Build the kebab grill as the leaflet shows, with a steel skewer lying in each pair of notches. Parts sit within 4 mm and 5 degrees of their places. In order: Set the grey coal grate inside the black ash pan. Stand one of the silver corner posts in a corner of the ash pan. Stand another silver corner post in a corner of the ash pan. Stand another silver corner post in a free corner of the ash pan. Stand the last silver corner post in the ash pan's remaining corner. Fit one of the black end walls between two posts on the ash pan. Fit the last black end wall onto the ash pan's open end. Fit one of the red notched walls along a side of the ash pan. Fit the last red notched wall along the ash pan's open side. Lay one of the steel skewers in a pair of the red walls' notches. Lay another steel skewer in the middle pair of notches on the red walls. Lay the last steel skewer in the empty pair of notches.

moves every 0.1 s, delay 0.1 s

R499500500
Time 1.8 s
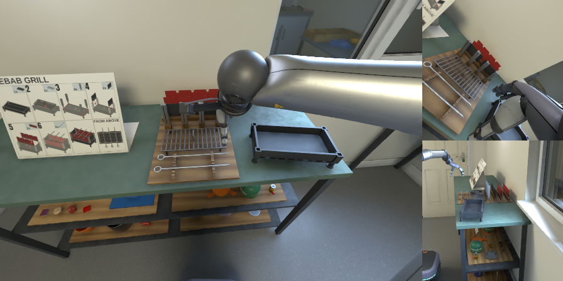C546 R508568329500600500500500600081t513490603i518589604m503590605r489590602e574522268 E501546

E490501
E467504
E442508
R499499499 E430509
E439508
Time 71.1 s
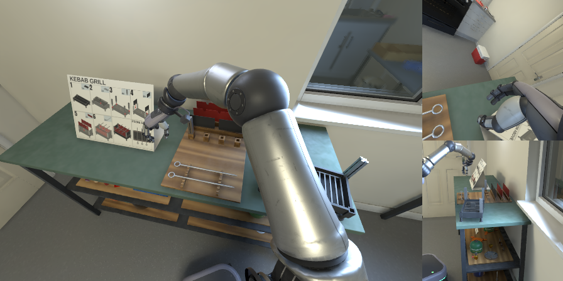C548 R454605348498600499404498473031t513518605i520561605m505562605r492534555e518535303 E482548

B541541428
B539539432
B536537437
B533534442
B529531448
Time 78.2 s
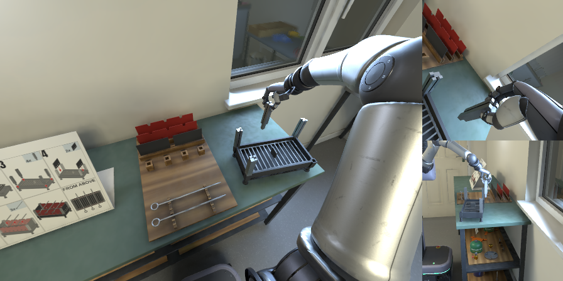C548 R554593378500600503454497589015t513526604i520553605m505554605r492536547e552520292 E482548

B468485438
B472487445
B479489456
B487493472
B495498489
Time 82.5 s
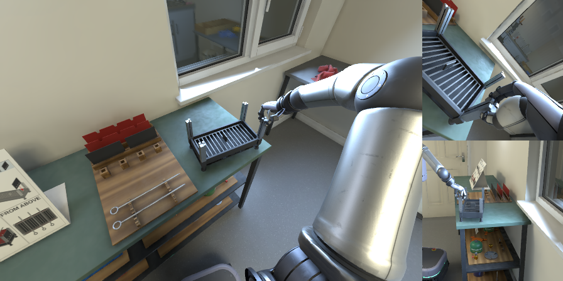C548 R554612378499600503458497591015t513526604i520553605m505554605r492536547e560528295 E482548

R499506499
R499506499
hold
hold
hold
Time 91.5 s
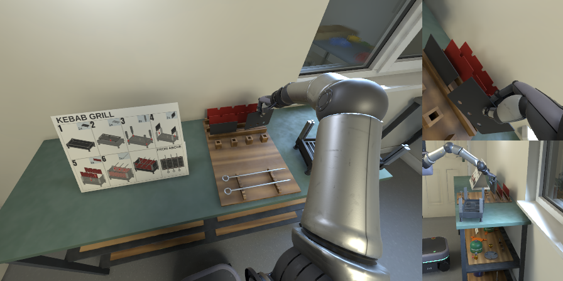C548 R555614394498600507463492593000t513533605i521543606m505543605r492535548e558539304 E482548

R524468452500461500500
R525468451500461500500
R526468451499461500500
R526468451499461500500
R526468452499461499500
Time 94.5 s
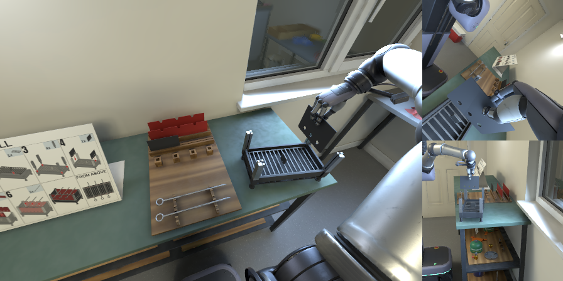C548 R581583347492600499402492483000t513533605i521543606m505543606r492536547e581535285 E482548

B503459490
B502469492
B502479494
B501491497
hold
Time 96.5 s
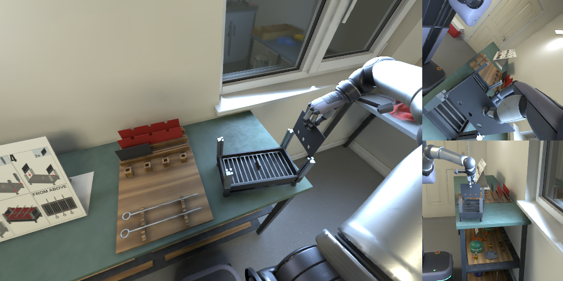C548 R579590348491600501402492484000t513533605i520543606m505543605r492537547e582536285 E482548

hold
hold
hold
hold
R499499499499499499500
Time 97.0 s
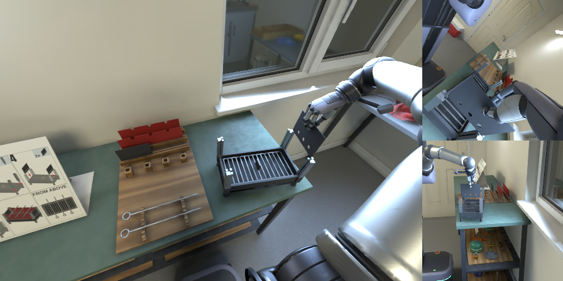C548 R579590348491600501402492484000t513533605i520543606m505543605r492537547e582536285 E482548

R500500499499498499500t501514495i498492497
hold
hold
hold
hold
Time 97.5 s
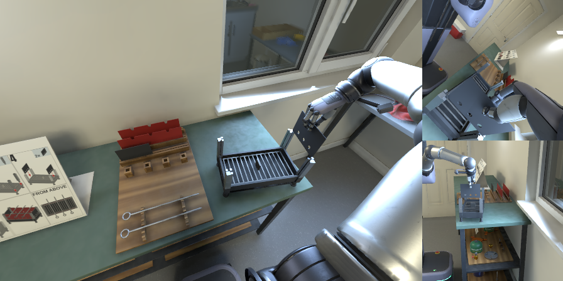C548 R580590348492600500402492482000t513533605i520543606m505543606r492537547e582536286 E482548

hold
hold
hold
R499500499
R499502499500500501500
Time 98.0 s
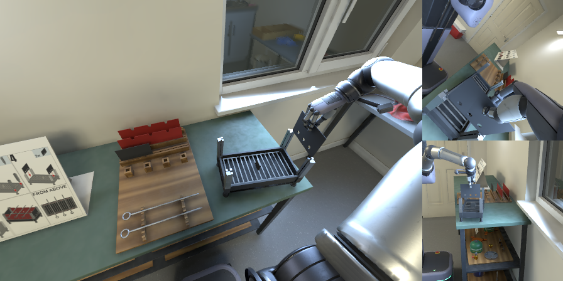C548 R580590348492600500402492482000t513533605i520543606m505543606r492537547e582537286 E482548

R500504499
R500506499
R500506500
R499506499
R499506499
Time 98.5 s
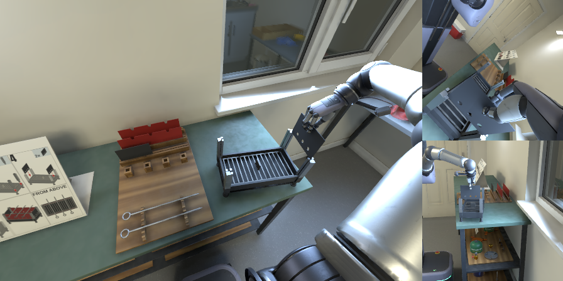C548 R580593348491600500402491482000t513533605i520543606m505543606r492537547e583538287 E482548

R498506499
R499506499
R499504499
R499502499
hold
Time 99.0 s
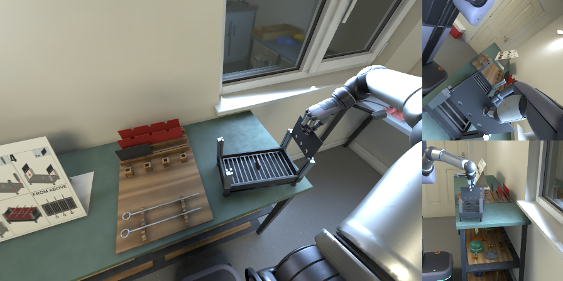C548 R580595348491600500402491482000t513533605i520543606m505543606r492537547e583539287 E482548

hold
hold
R499508499
R499519499499500501500
R499531499
R499538499
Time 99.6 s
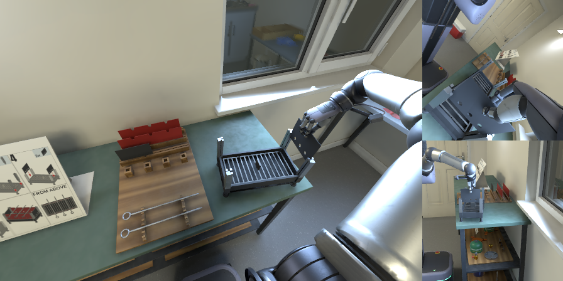C548 R580599348491600500402491482000t513533605i520543606m505543606r492537547e584540287 E482548

R499540499
R499537499
R499528499
R499519499
R499510499
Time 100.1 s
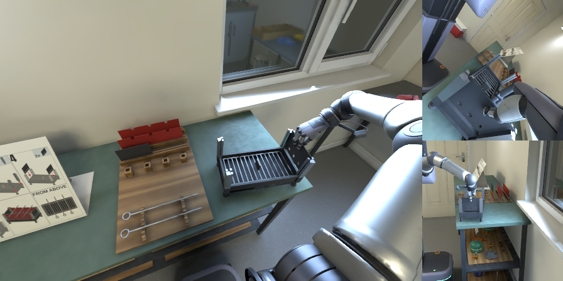C548 R580614348490600499402490482000t513533605i520543606m505543606r492537547e585546290 E482548

hold
hold
hold
R499493499
R499485499
R499477499
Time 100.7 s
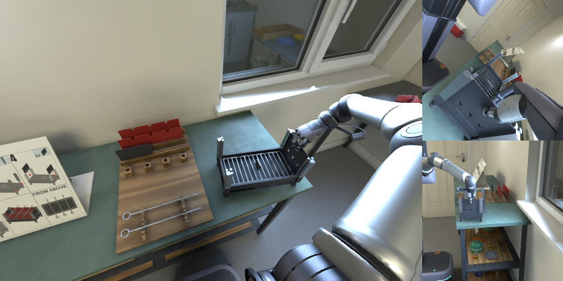C548 R580616348490600499402490482000t513533605i520543606m505543606r492537547e585547291 E482548

R499473498
R499471499
R499470499
R499470499
R499470499
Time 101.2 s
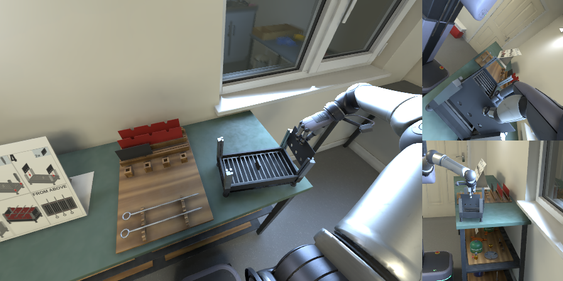C548 R580606348490600499402490482000t513533605i520543606m505543606r492537547e585543289 E482548

R499470499
R498470499
R498472499
R499476499
R499483499
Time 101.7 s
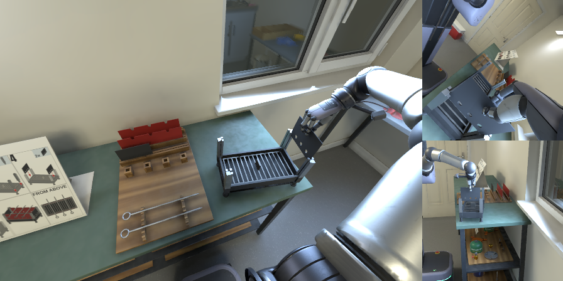C548 R580595348490600499402490482000t513533605i520543606m505543606r492537547e583539287 E482548

hold
hold
hold
hold
hold
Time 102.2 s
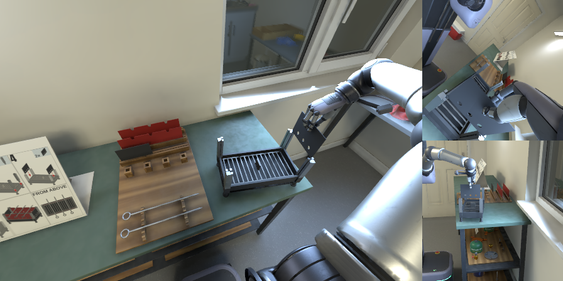C548 R580591348490600499402490482000t513533605i520543606m505543606r492537547e583538287 E482548

hold
R499500498
R499502498
R499504498
R499506499
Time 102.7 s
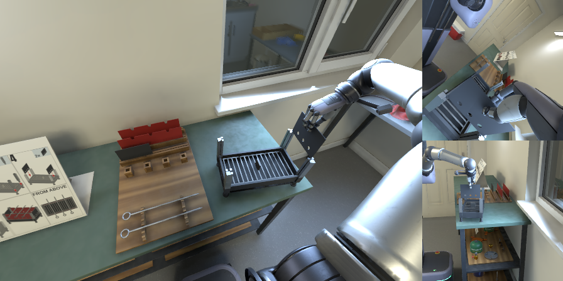C548 R580591348490600499402490482000t513533605i520543606m505543606r492537547e583538286 E482548

R499506499
R499507499
R499506499
R499506499
R499504499
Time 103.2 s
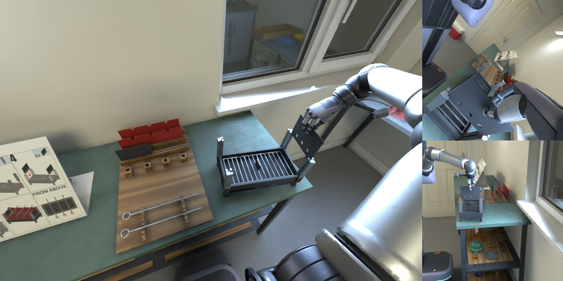C548 R580594348490600499402490482000t513533605i520543606m505543606r492537547e584539287 E482548

hold
hold
hold
R498508499
R498519499e499504503
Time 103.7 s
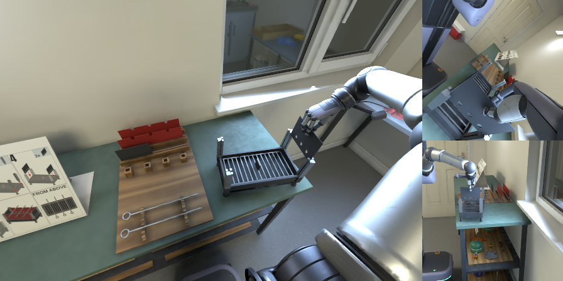C548 R580596348490600499402490482000t513533605i520543606m505543606r492537547e584540287 E482548

R499531499500501499500
R499538499
R499539499
R499537499
R499529499
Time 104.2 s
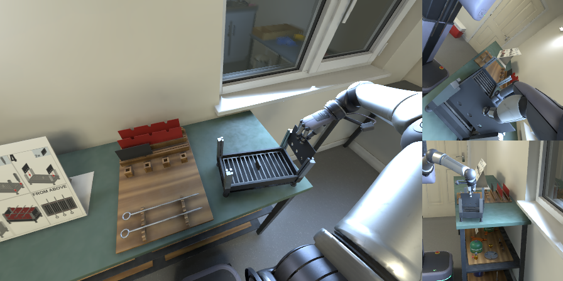C548 R580608348491600499402491483000t513533605i520543606m505543606r492537547e584543289 E482548

R499520499
R499510499
hold
hold
hold
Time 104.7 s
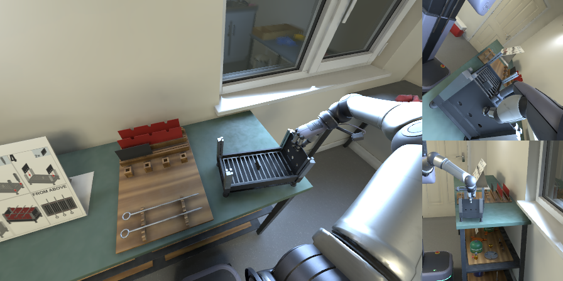C548 R580616348491600499402491483000t513533605i520543606m505543606r492537547e585547290 E482548

Rt501507498i499496499m500497499
Rt500499500i500499500m500499500
R499500499t500499500i500501500m500501500
Rt500498500i500505501m500503500
Rt500497499i500505500m500504499
Rt500496499i500507500m500505499r500499502
Ri501509501m500504500r500499504
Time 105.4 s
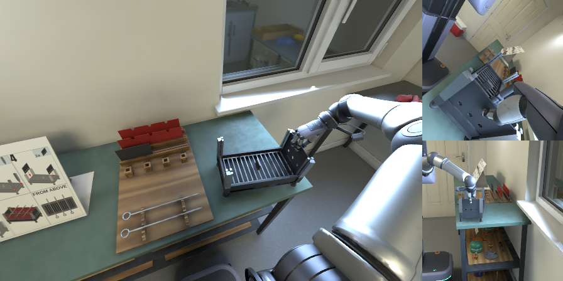C548 R580616348491600499402491483003t513530605i519545606m506547605r492537547e585547290 E482548

Rt500499500i500504499r500499504
Rt500501500r500499505
Ri500499499r500499504
R499490500t500499500i500501499m500502500r500499504
R499474499
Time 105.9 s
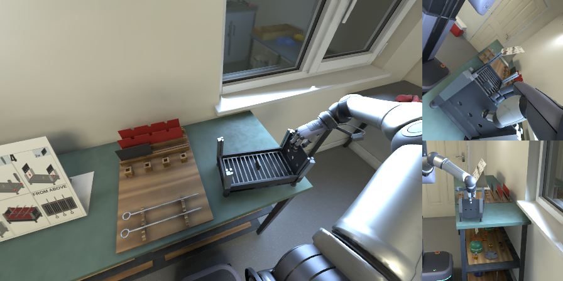C548 R580616348491600499402491483009t513529604i520550606m506550605r492535554e585547290 E482548

R499454499t500498500i500502500m500502500
R499436498
R499433498t500499500
R499441498
R499459499
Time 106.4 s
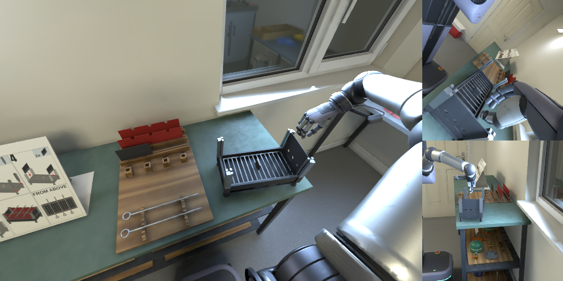C548 R580596348491600500402491483013t513526604i520552605m506552605r492534555e584540287 E482548

R499477499
hold
hold
hold
hold
R499499500
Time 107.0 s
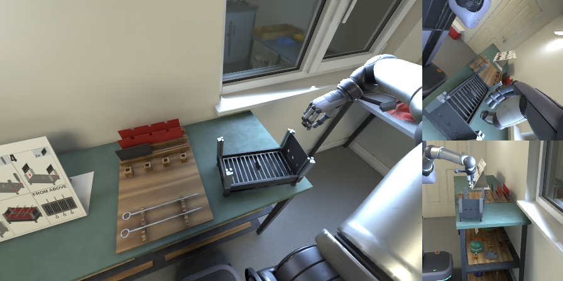C548 R580588348491600499402491483013t513526604i520552605m506552606r492534555e582537286 E482548

R498498501499501498500
R496497504498503495500
R493495507496506491500
R490492511495510488500e488493506
R487490515494514484500e485491507
R483488519494517481500e481490509
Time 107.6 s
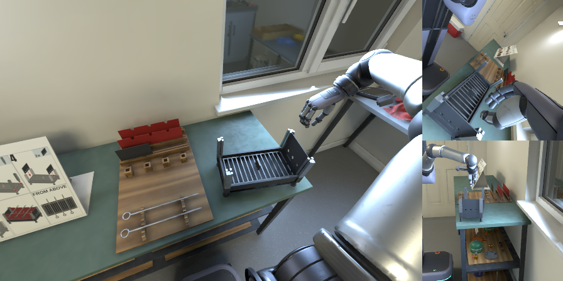C548 R578587350499600496401499489013t513526604i520552605m506552606r492534555e579535288 E482548

R477486524494520478500e475489512
R470485528496524476500e471487513
R463485532498527475500e466488514
R455485534502529475500e462488515
R446486537506531477500e458490515
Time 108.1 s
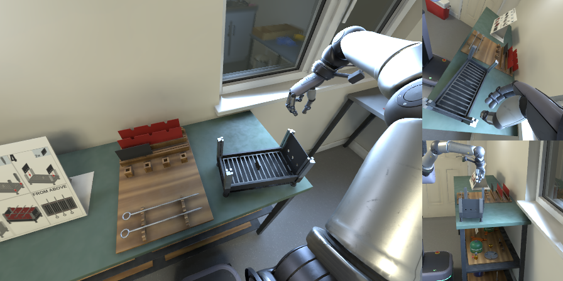C548 R570582359527595485406529517013t513526604i520552605m506552606r492534555e569530292 E482548

R436488539510531479500e455492515
R427492539514531482500e452495515
R417495538517530487500e450498514
R408500535520529492500e449501513
R400504531522526497500e448504511
